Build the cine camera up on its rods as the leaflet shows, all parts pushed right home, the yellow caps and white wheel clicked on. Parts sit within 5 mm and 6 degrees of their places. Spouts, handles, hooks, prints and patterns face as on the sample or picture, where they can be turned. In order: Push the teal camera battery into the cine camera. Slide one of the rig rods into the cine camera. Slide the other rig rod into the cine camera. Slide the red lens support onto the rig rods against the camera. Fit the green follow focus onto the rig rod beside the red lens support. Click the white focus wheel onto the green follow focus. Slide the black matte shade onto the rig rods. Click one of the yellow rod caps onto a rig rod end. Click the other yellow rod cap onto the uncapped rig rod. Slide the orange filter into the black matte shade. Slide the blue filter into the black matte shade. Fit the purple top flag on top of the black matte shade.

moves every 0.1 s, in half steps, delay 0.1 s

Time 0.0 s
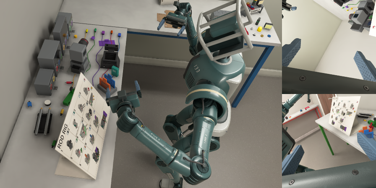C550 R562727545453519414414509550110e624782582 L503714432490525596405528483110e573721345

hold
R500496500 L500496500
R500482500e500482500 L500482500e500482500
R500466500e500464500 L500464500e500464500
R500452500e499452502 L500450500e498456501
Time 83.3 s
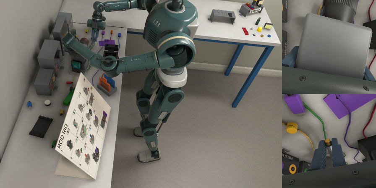C550 R455793595490587452598500479013e531749649 L438783546510590543597501476082e490728475

R476478518
R483484514
R487488509
hold
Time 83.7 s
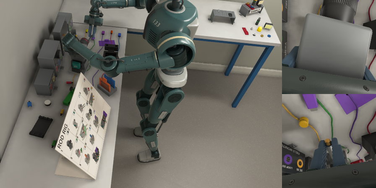C550 R451789598490587452598500479013e527747649 L438783546510590543597501476082e490728474

hold
hold
hold
R505508497502500499500
R512516490
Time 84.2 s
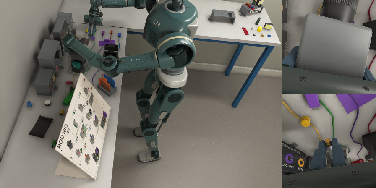C550 R451789599490587452598500479013e527747649 L438783546510590543597501476082e490728475

R522526478504500499500
R527532472504500499500
R522530471504500499500
R513520472
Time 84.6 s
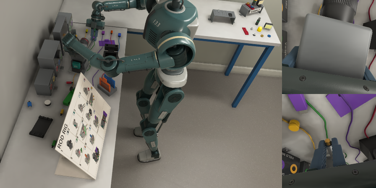C550 R455794594490589455598500479013e529749648 L438783546510590543597501476082e490728475

R502510474
R498504479
R495500484
R494500480
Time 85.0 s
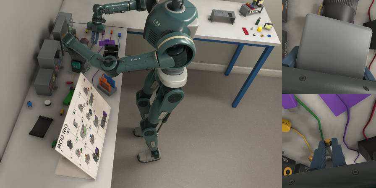C550 R456796591490590457598500479013e529750647 L438783546510590543597500476082e490728474

hold
hold
R497498485
R498498489
R498498497
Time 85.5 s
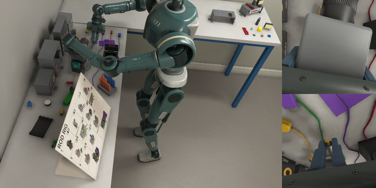C550 R456796591491590458598500479013e528750647 L438783546510590543597500476082e490728474

R498496501496500501500
hold
R497498495
R497500488
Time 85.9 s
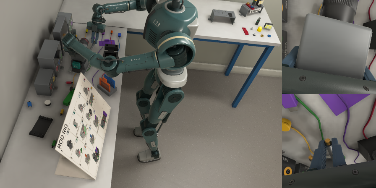C550 R456796591491590457598500479013e529750647 L438783546510590543597501476082e490728474

R495500482
R496502479
R495502477
R495500477
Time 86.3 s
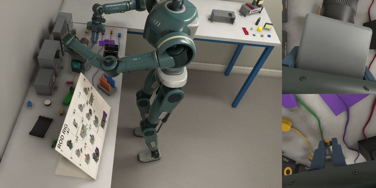C550 R456796591491590458598500478013e528750647 L438783546510590543597500476082e490728474

hold
hold
R495500482
R497502488
R498502494e509508496
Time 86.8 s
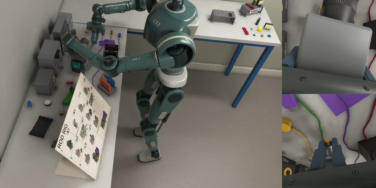C550 R456796591491590458598500479013e528750647 L438783546510590543597500476082e490728474

R500502500
hold
R498502497
R496502491
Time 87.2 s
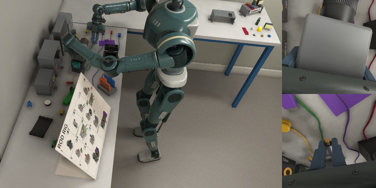C550 R456796591491590457598500478013e529751647 L438783546510590543597501476082e490728475

R495500482
R496500479
R495500477
R495500477
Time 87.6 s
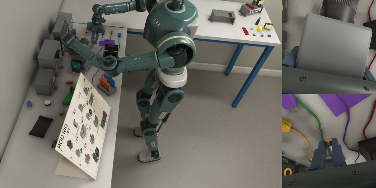C550 R456796591491590458598500478013e529751646 L438783546510590543597500476082e490728474

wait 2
R495498482
R497498488
R499496496
R501496502
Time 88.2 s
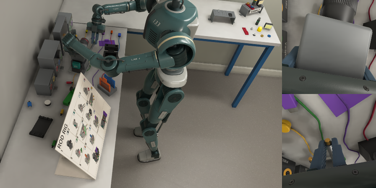C550 R456796591491590458598500478013e529751646 L438783546510590543597501476082e490728474

R502496499
R499500496
R496500491
R495500482
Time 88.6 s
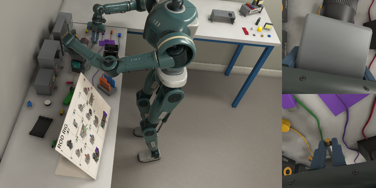C550 R457796591490589456598500478013e529751647 L438783546510590543597501476082e490728474

R496500479
R495500477
R495500477
hold
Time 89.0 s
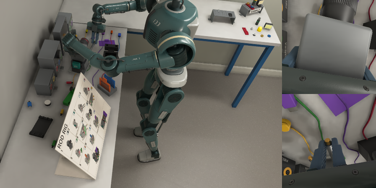C550 R457796591491590458598500479013e528751646 L438783546510590543597500476082e490728474

hold
R495500482
R497500488
R497500495
R497498502
R496498501
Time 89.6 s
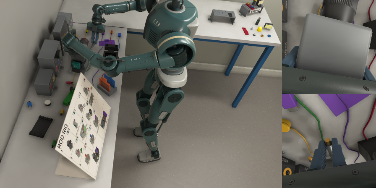C550 R456796591491590458598500479013e529751646 L438783546510590543597501476082e490728474

R496500498
R496502491
R496500483
R494500480
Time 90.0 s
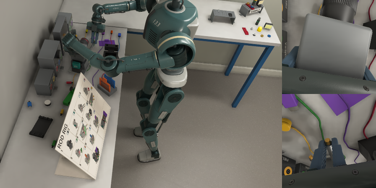C550 R456796591491589456598500479013e529751646 L438783546510590543597501476082e490728474

R495500477
hold
hold
R498500482
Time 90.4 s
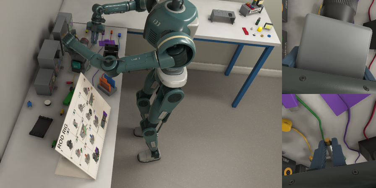C550 R456796591491590458598500478013e528751646 L438783546510590543597500476082e490728474

R498500487
R501500494
R503500501
hold
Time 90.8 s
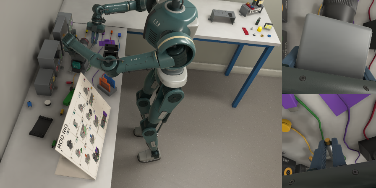C550 R456796591490590457598500478013e529751646 L438783546510590543597501476082e490728474

R501502497
R498502489
R496502483
R495500482
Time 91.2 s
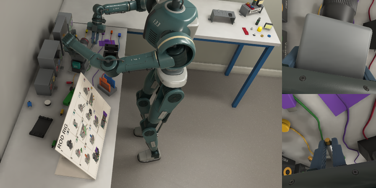C550 R457796590490590456598500478013e529751647 L438783546510590543597501476082e490728474

R496500479
hold
R496498479
R496498479
hold
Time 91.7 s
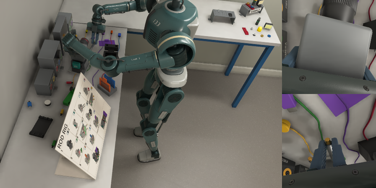C550 R457796590491590458598500478013e528751646 L438783546510590543597500476082e490728474

hold
R496498483
R497498488
R496498498
R497498502
hold
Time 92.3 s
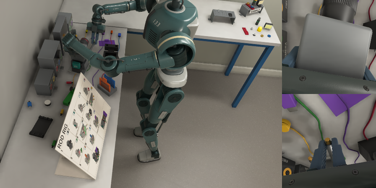C550 R456796590491590456598500479013e529751646 L438783546510590543597501476082e490728474

R498502501
R496502493
R496500486
R497500488
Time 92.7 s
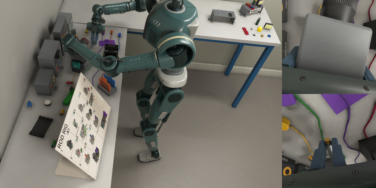C550 R456796589491590456598500479013e528751646 L438783546510590543597501476082e490728474

R497500488
R497500488
R497500488
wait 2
R496500483 L503512508
R495500477 L504512509
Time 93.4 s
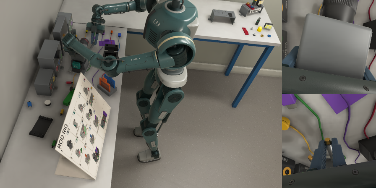C550 R456796589491590457598500479013e528751646 L438783546510590543597501476082e490728474

R494500473496500501500
R495498470 L503512512
R493496468
hold
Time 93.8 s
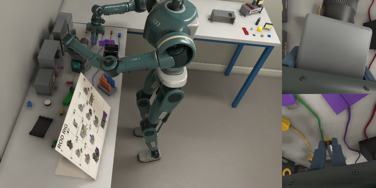C550 R456797589491591458598499479013e527752645 L438783546510590543597500476082e490728474

hold
hold
R496494469
R494494466491500504500 L505512516
R493492461 L507512517
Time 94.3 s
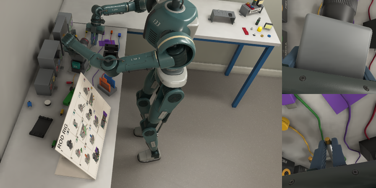C550 R456797589492591459598499479013e527752645 L438783546511590543597500475082e490728475

R494490454488500503500 L506512520
R492490452 L507512522
R492490452
hold
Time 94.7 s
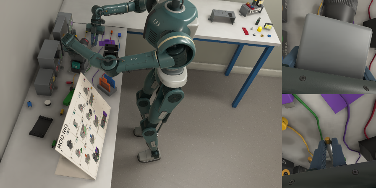C550 R456797588492591460598499478013e526752645 L437783546511590542597500474082e489727475

hold
hold
R491488453 L509512528
R491488451 L510512529
R491486446
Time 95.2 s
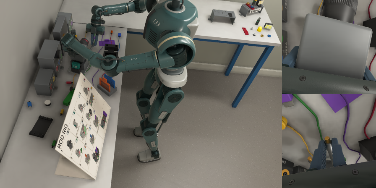C550 R456797588492592461598499478013e526752644 L437783546511590542597500474082e489727475

R490486442 L511512531
R489484440 L512512533
R489484440
R490486444480498506500 L512514536
